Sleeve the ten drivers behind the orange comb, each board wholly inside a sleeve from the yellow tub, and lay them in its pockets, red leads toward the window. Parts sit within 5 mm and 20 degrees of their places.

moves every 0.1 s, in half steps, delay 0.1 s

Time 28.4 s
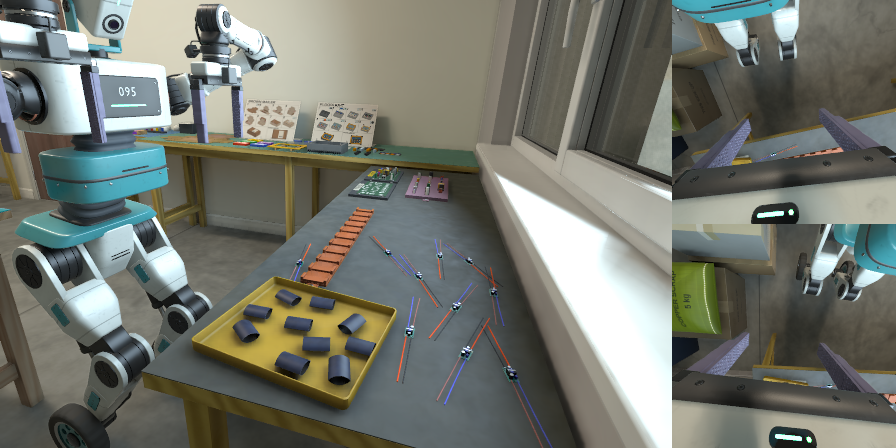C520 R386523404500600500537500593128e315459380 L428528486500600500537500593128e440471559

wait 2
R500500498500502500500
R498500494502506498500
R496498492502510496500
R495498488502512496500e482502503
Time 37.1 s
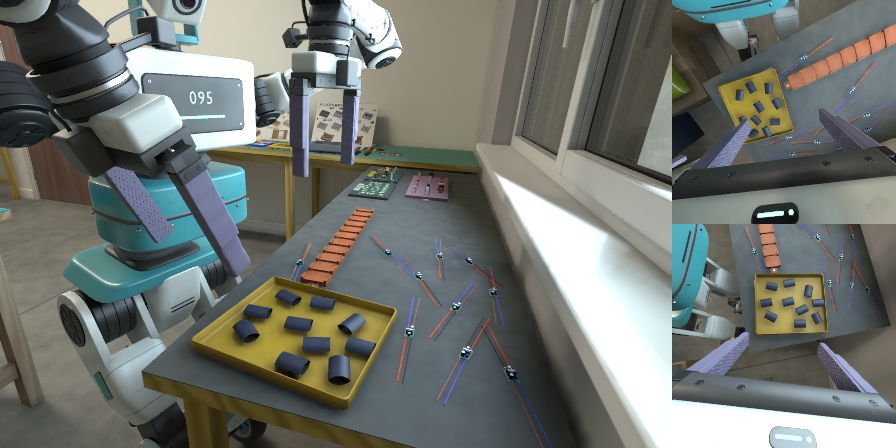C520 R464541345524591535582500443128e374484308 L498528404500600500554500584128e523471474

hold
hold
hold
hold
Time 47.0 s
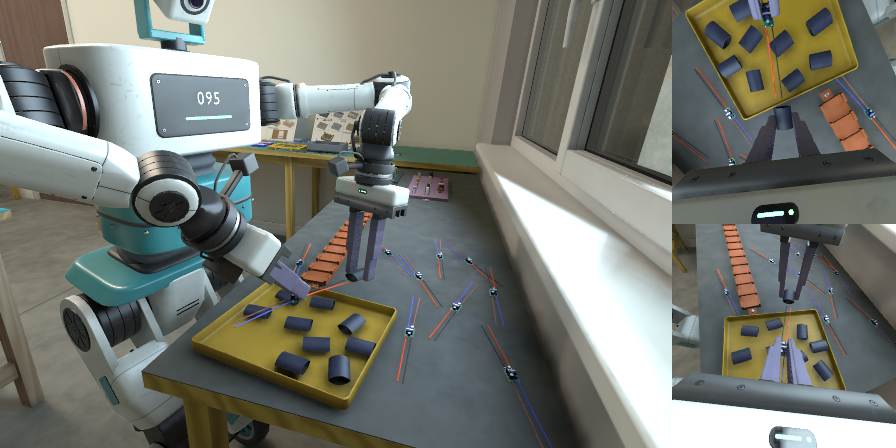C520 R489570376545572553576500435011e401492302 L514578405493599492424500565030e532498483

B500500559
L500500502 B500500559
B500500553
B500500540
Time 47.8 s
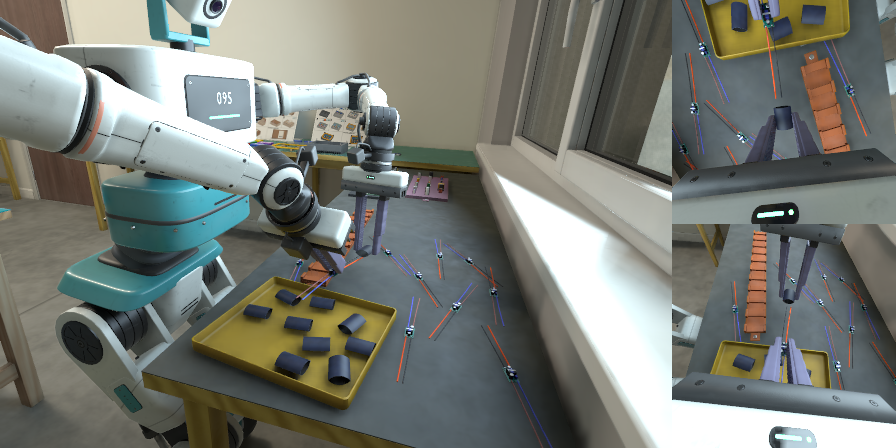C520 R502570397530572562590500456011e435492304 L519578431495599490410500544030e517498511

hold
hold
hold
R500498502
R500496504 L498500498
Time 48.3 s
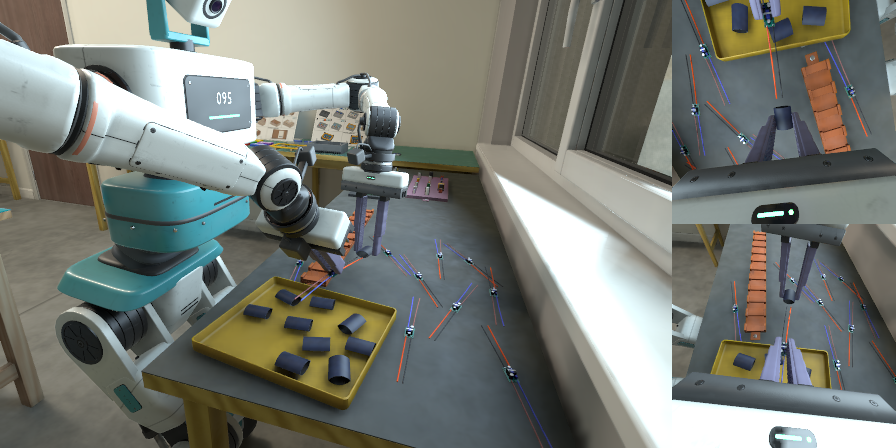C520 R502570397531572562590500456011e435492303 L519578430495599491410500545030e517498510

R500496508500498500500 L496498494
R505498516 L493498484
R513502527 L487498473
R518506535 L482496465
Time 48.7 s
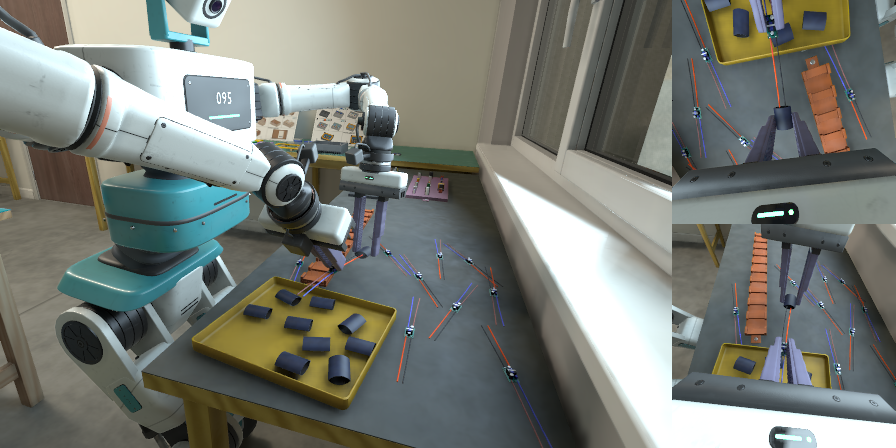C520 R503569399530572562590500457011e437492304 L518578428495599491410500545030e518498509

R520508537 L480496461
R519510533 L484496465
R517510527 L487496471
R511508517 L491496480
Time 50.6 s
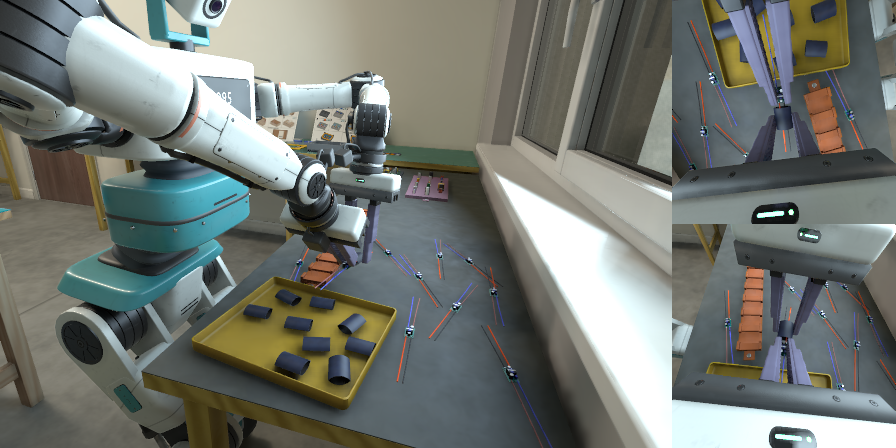C520 R508572409530572562590500457011e450489312 L513577418495599491410500545030e519497498

R507502514
R505502512
R504500506e510490510
Re504490506
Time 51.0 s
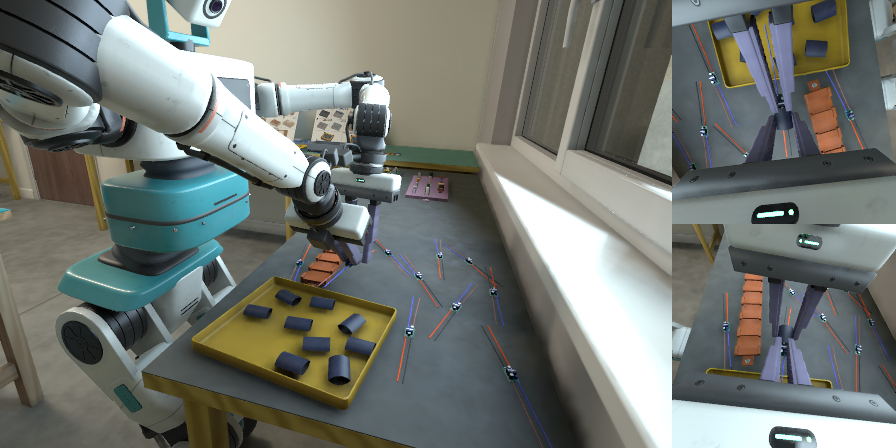C520 R510573412530572562590500457011e453488314 L513577418495599491410500545030e519497498

hold
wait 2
R500500502500500500505
hold
hold
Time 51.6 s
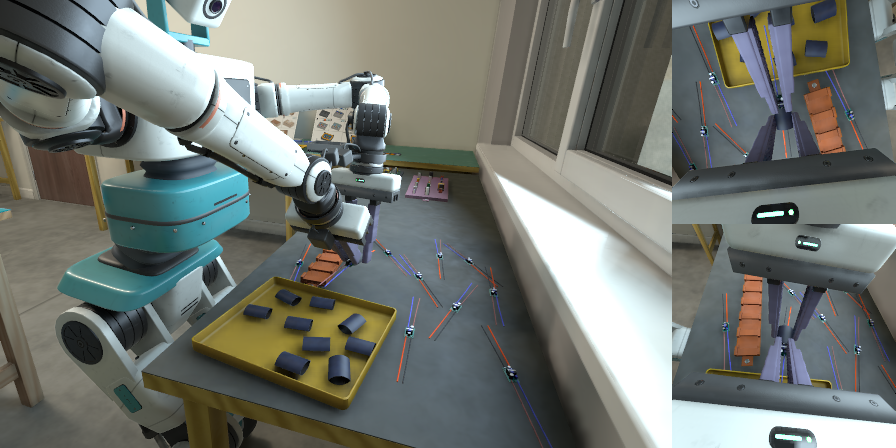C520 R510573412530572562590500456011e454487315 L513577418495599491410500545030e519497498

hold
hold
hold
R496500494
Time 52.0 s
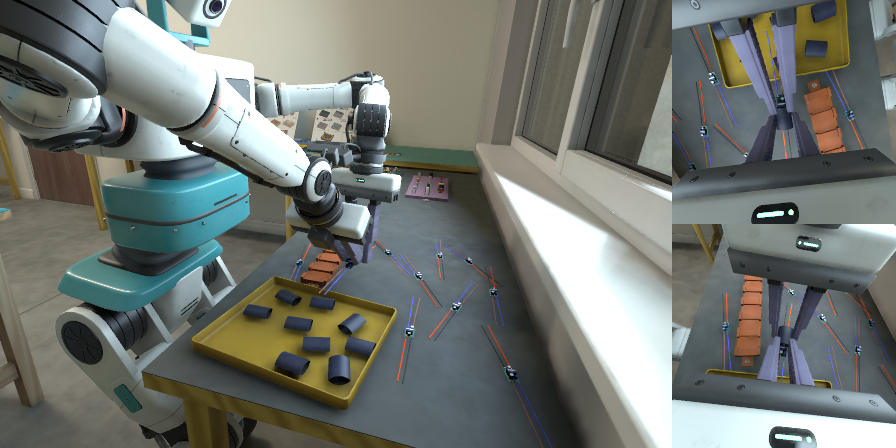C520 R510573412530572562590500456016e454487315 L513577418495599491410500545030e519497498

R493500486
R487506475
R482514465
R482516465
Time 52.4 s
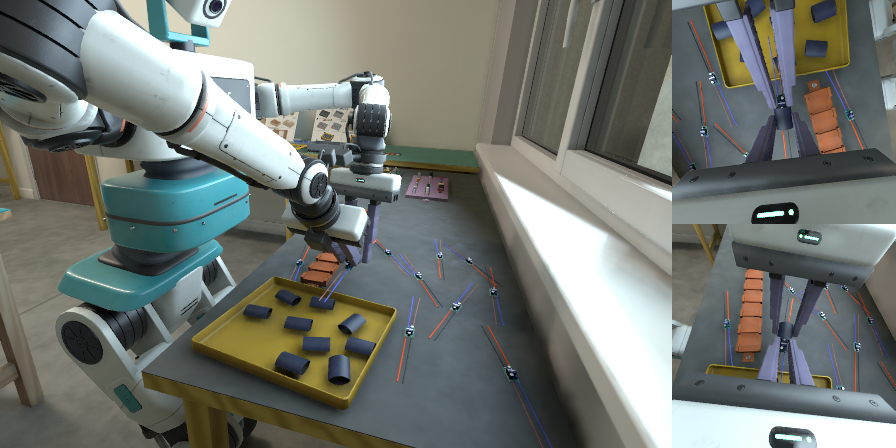C520 R508573409530572562590500456016e451488313 L513577418495599491410500545030e519497498

R487512477e477520483
R494508492e488516489
hold
hold
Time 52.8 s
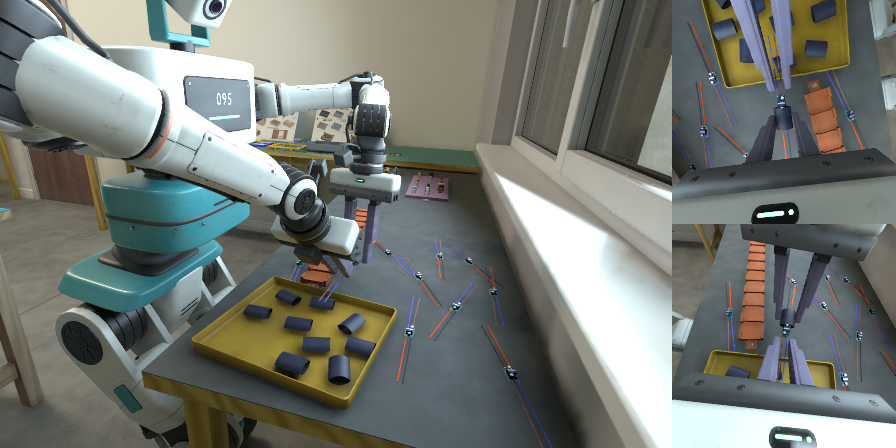C520 R506576404530572562590500457016e446493308 L513577418495599491410500545030e519498498

hold
R500500500500500500492
hold
hold
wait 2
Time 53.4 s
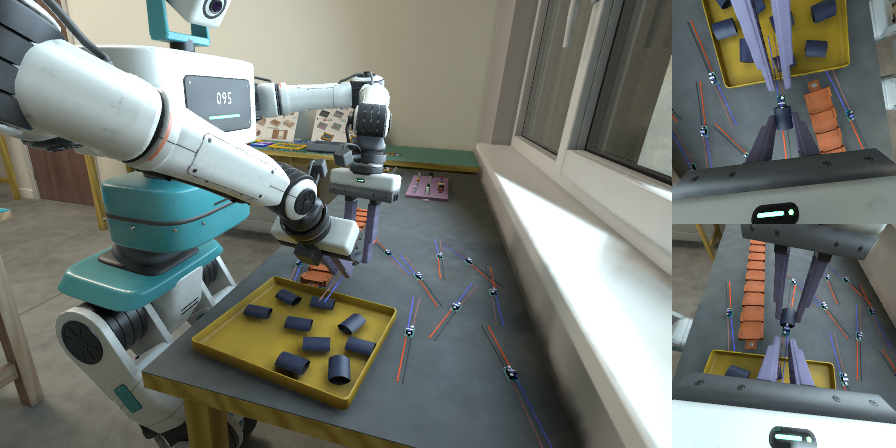C520 R506576404530572562590500457016e446493308 L513577418495599491410500545030e519497498

hold
R502498500
R504496504
R506494510
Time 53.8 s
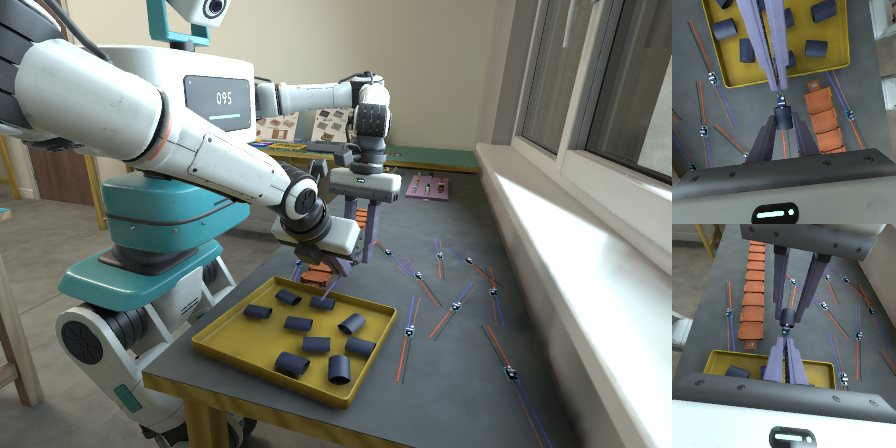C520 R506576404530572562590500456006e446493308 L513577418495599491410500545030e519497498

R509494520
R511496525
R511498523
R509500516
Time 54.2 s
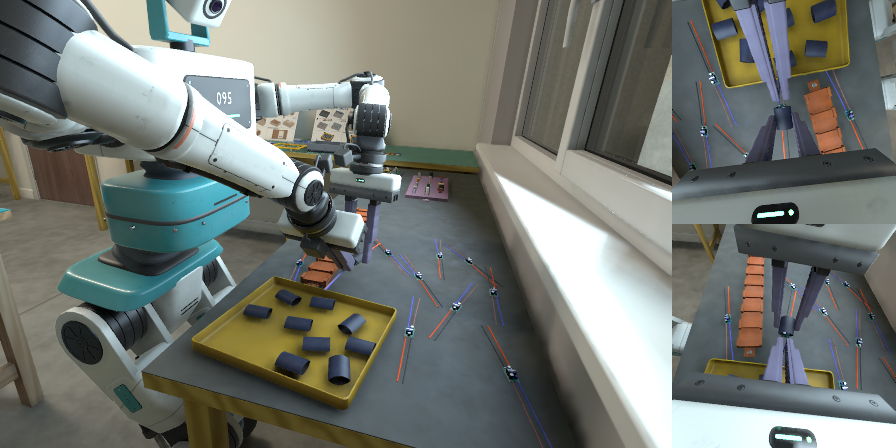C520 R508575409530572562590500457006e450491311 L513577418495599491410500545030e519497498

R506500510
R502500504500500500512
hold
hold
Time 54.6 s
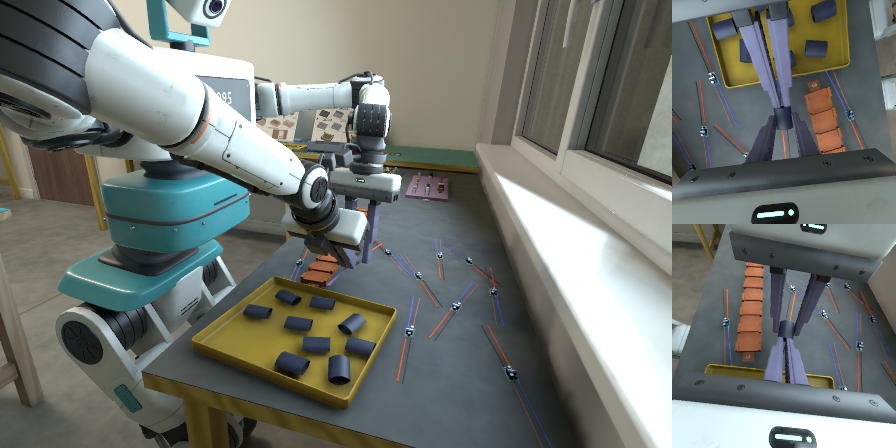C520 R509575410530572562590500457006e452490313 L513577418495599491410500545030e519497498

hold
hold
hold
hold
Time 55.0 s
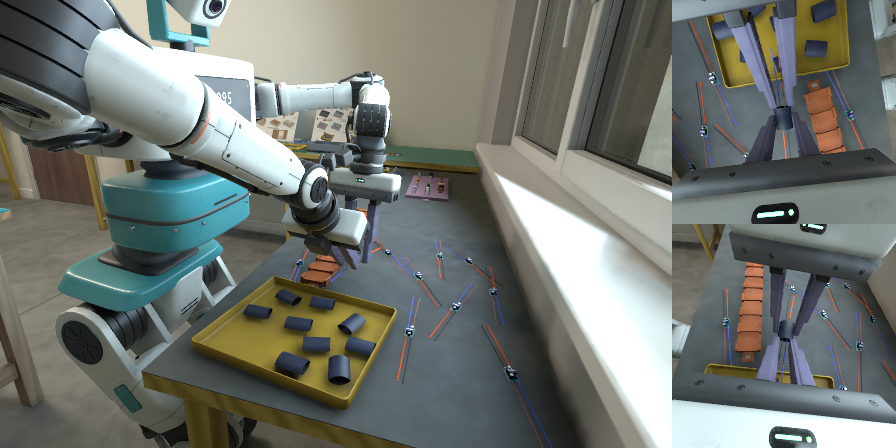C520 R509574410530572562590500457018e452490313 L513577418495599491410500545030e519497498

hold
R498490494
R495476486 L500500502
R487466473 L500500508500504500500
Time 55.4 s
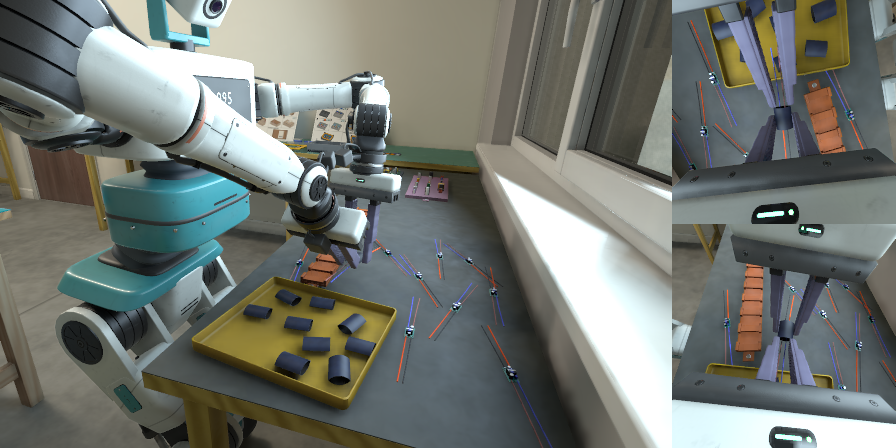C520 R509573409530572562590500456018e451490312 L513577418495599491410500545030e519497498

R482464461 L499500518500510500500
R492478462 L500500546502522498500
R515492469502502498500 L503500576502538498500
R555500480504506498500 L505500608504552498500
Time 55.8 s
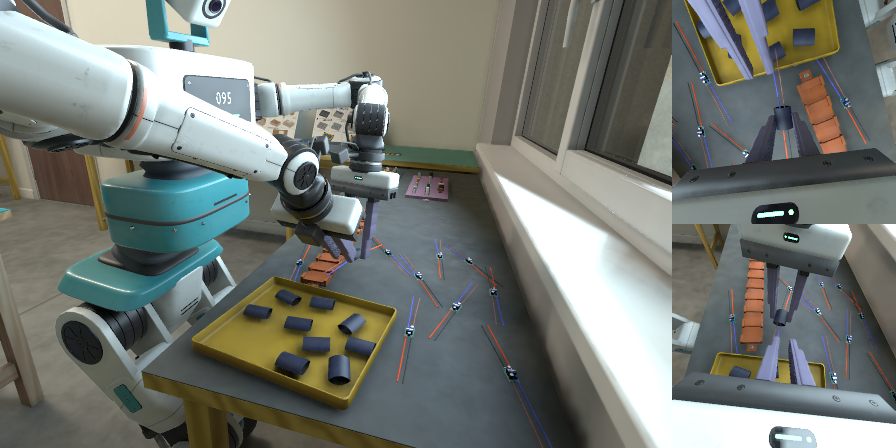C520 R507567402530572562590500456018e442491307 L513576425495600492417500556030e519498503

R591500490504508498505 L504500626504562496500e465494607
R616500495504510498500e559522529 L504500634504568496500
R630500494506512496500e561526533 L504500636504568496500
R631504492506512494500e562534539 L504500636504568496500
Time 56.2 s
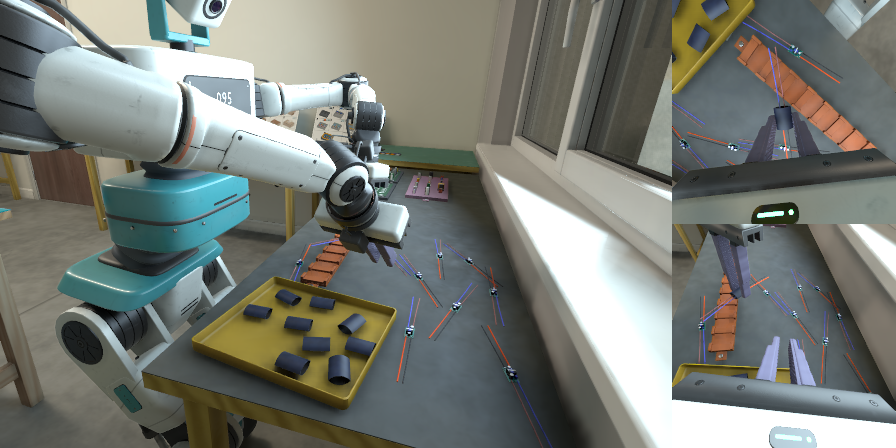C520 R528567399535569563587501451018e448496309 L514576453495600496452501587030e511497526

R622512494506512494500 L504500636504568496500
R604530495504510494500 L504504632502566496500
R582550496504508496500 L504510624502562496500
R554558496 L503520604502552496500
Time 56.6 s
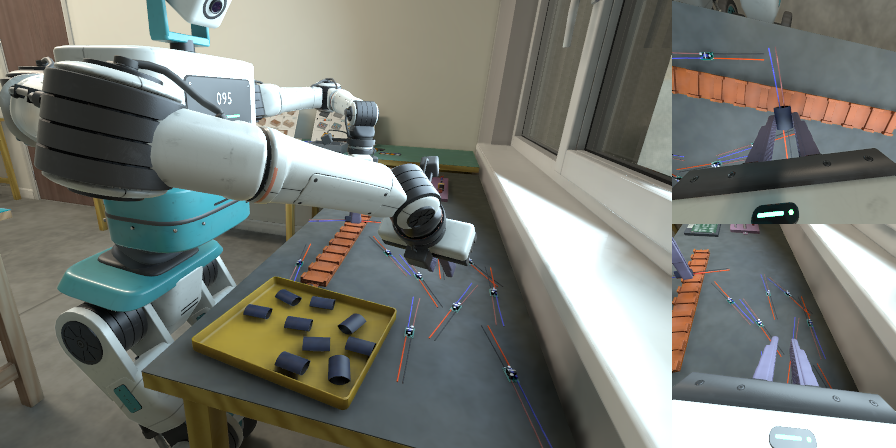C520 R552572398541565563583500445023e461506318 L515577482498600499500501600030e492501550

R530556497500504498500 L502528580502540496500
R514540499500504498500 L502530552502526498500
R504524498 L503526530502514500500
L501518514502506500500
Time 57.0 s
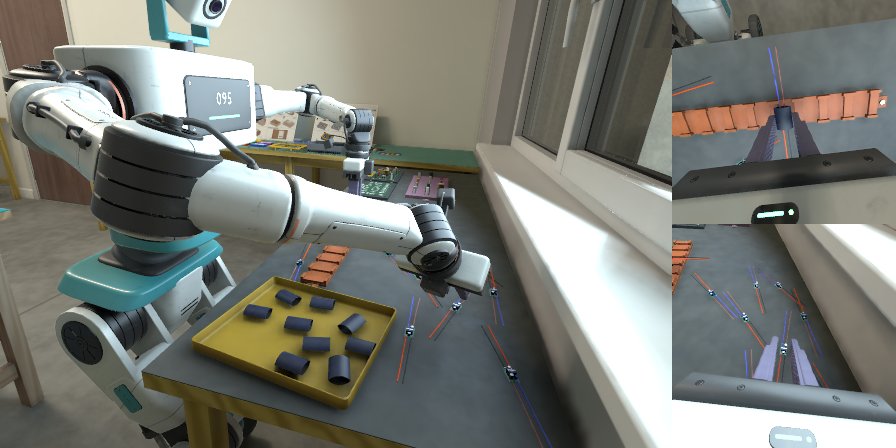C520 R558582398543564563582501443023e465515323 L515583497500600499526501597030e476505561

R500504500 L500510504
hold
hold
hold
hold
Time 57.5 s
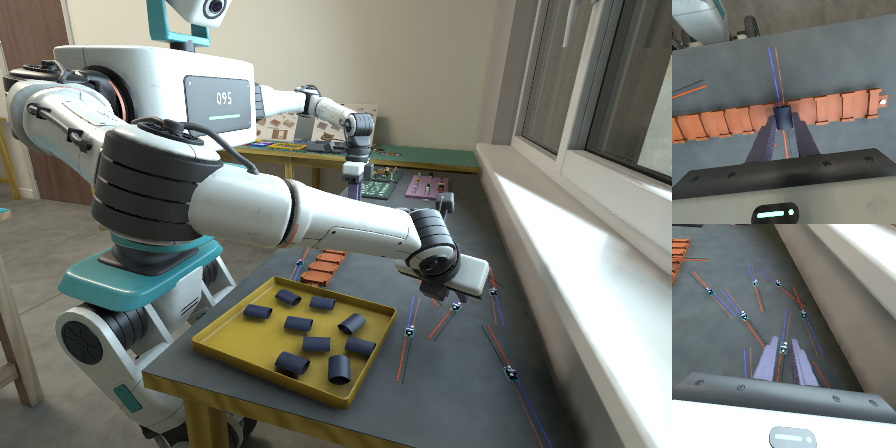C520 R558583398544564563582500443023e465516323 L515585498500600500527500596030e476506561

hold
R502502502 L502502498
R506508504 L502506498
R510518508500502500500 L502512498
R509524512 L502516498
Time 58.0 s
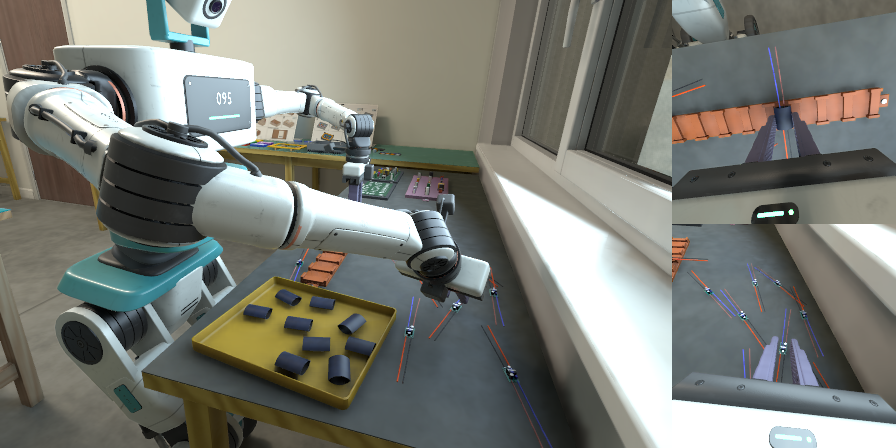C520 R559584399544564563582500442023e465517324 L515586498500600500527500596030e476506561

R506524508500502500500 L502516498
R504518504 L502512498
R502508502
R502504500
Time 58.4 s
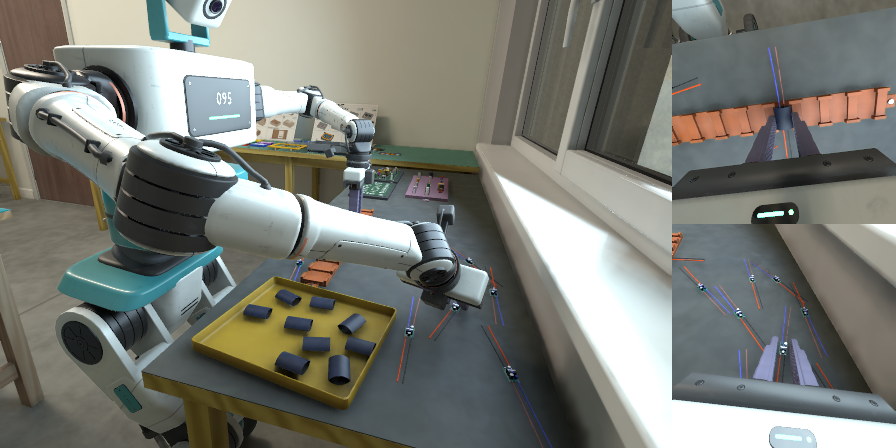C520 R560588400545564562581500442023e467520326 L516589497500600500527500596030e477506560

hold
R500500500500500500486 L500500500500500500506
hold
hold
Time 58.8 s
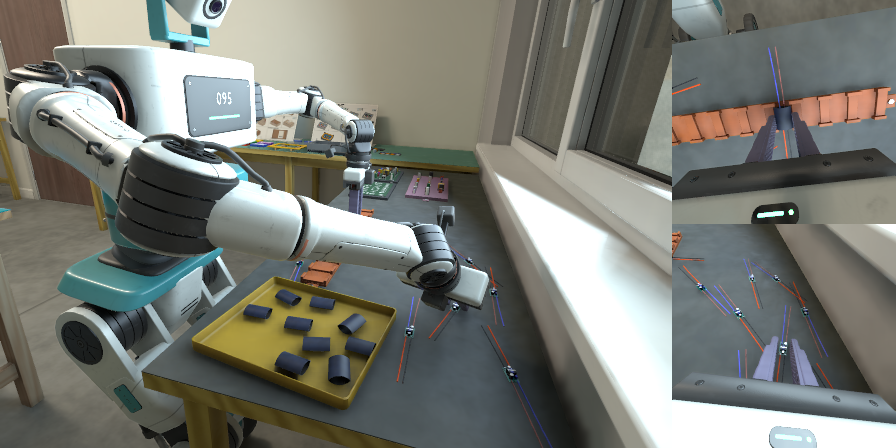C520 R560588400545564562581500442023e467520327 L516589498500600500527500596033e477506560

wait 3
R500500500500500500497
hold
hold
R500492500 L500494500
R500482500 L500486500
R500460500 L500474500
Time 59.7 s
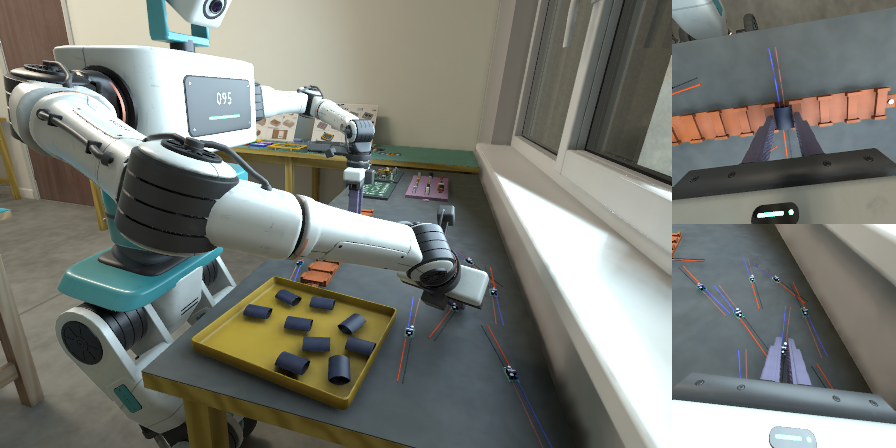C520 R560588400545564562581500441010e467520326 L516588498500600500527500596036e477506560

R498438500 L498468496500498500500
R490430496 L491472482500484500500
R476438491498498500500e485446477 L484480461500468500500
R451458478498496502500 L471490435500446500500
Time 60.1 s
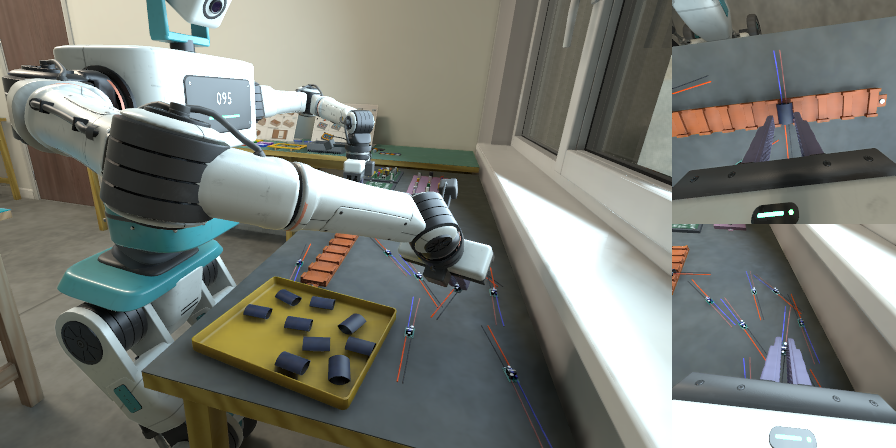C520 R560576400545564562581500441010e466512324 L515582496500600500522500597036e477505560

R425476467498494504500 L462496412500428500500e570482453
R406492460496492504500 L457500400500420500500
R396496457496490504500 L457498400500416500500
R392500455496490504500 L455500400498414500500
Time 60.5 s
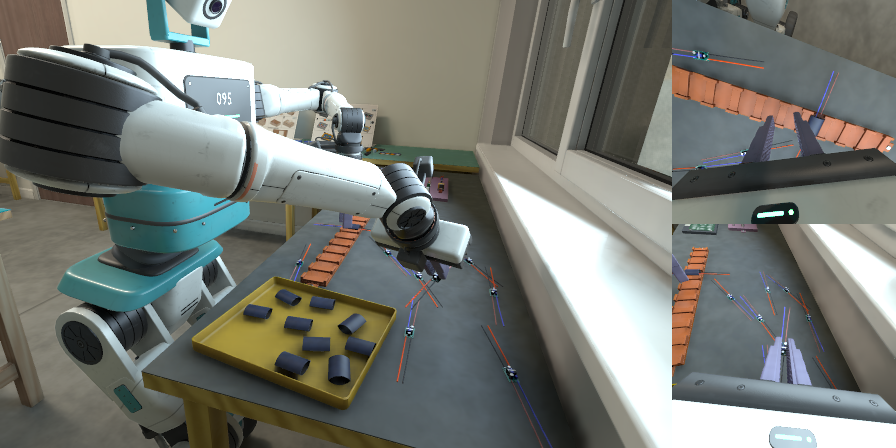C520 R545570393542567562583500444010e455503313 L508581478500600501474499597036e492502550

R390502455496490504500 L455500398498414500500
R390502455496490504500 L455500398498414500500e573492389
R394502455496490504500e405498466 L455500396498414500500
R400500457496492504500e403496472 L455500394498410500500
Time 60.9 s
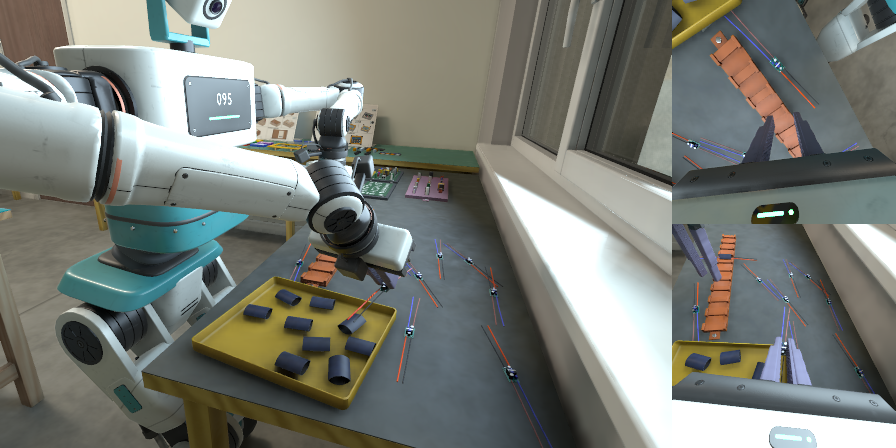C520 R521570383536569562586500450010e435502303 L498581456500600501421500562036e510500528

R414500464496492502500e413502480 L453500390498406502500
R429502471498492502500e430504489 L449502386498404500503
R455502480e454506494 L449502384498404500500
R474500489498498502500 L449502384498404500500
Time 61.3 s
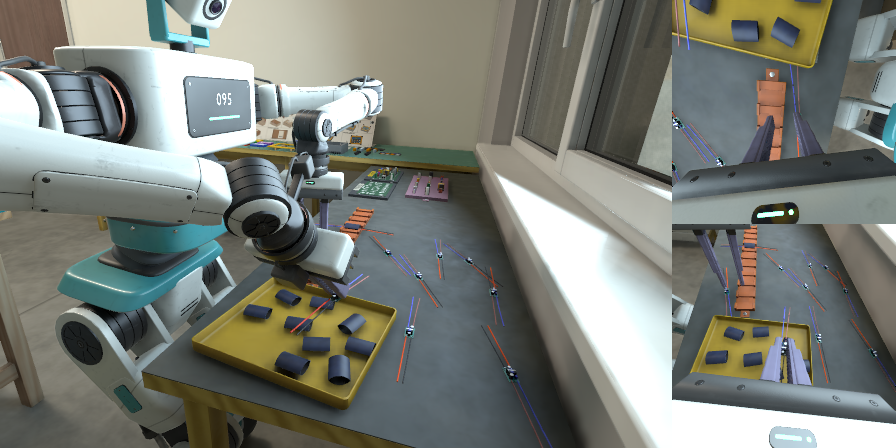C520 R502570375532571562589499454010e417502298 L487581432500600501400500497036e520500498

R488502495498498502500 L449506384498402500500
L451508386498404500500
L455506394498410498500
L460506406498420498500
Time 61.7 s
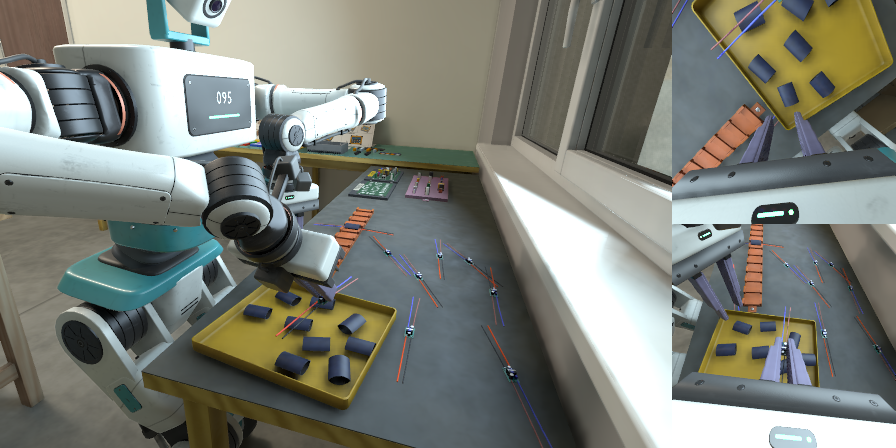C520 R498570374531572562590500455010e413503298 L476582406499600501427500431039e517503468

L469504425496436500500
L480504445496454500500
L489502467498474500500
L495502486500488500500
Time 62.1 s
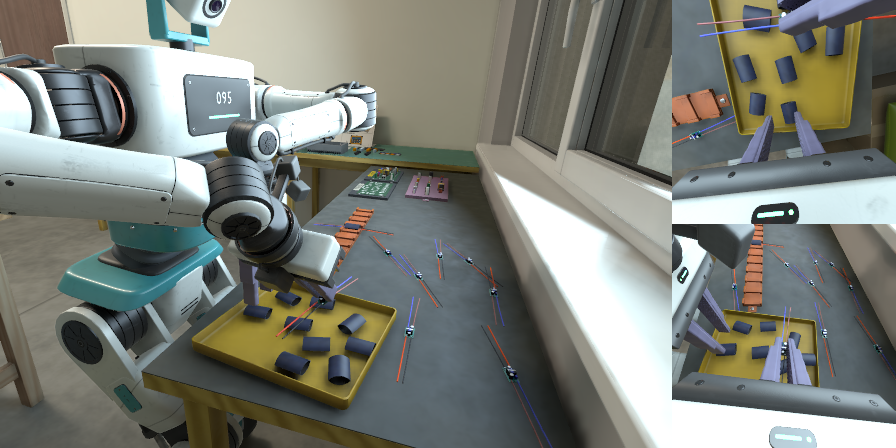C520 R498570374531572562590500456010e413503298 L469583390500600500468500405039e510505452

L498500496
L502500498498498500500
L502500500
hold
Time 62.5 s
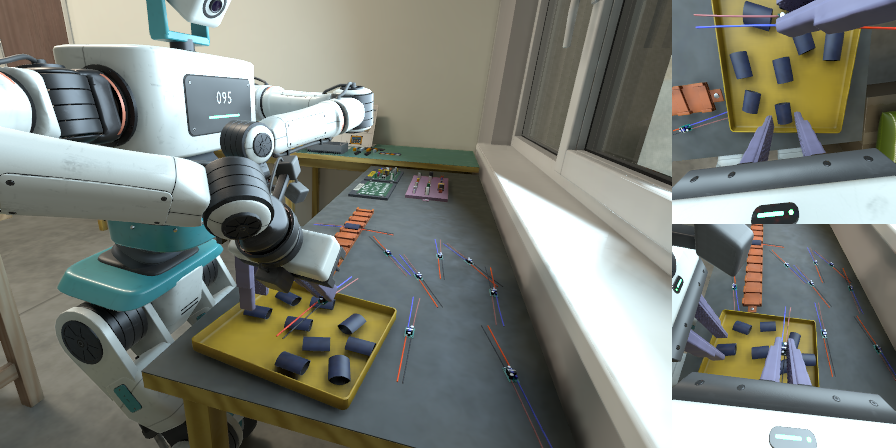C520 R498570374531572562590500456010e413503298 L468583388500600500474500403039e509505450

hold
hold
L500504500
L500510500
L500518500
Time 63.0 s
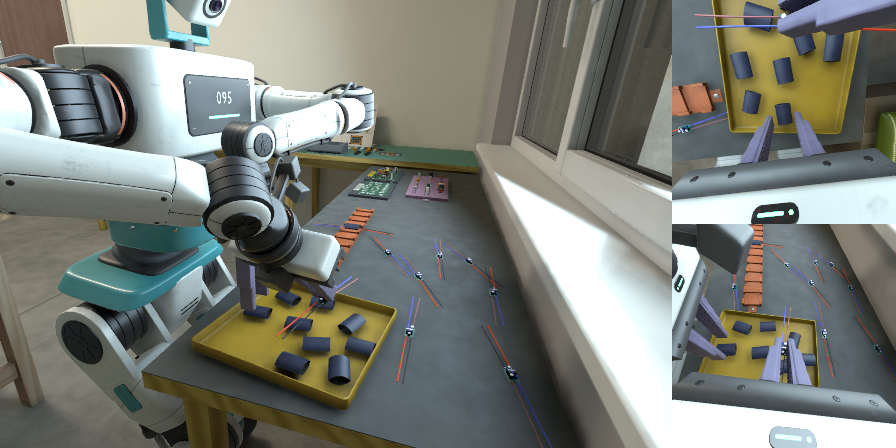C520 R498570374531572562590500456010e413503298 L468584388500600500474500403039e509506450

L498524500
L500522500
L500516500
L500510500
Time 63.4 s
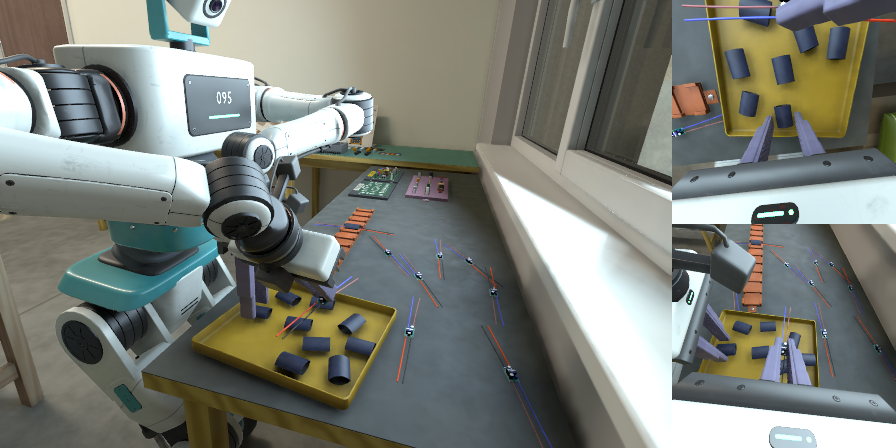C520 R498570374531572562590500455010e413503298 L468588388500600500474500403039e509508450

hold
hold
L500500500500500500489
hold
hold
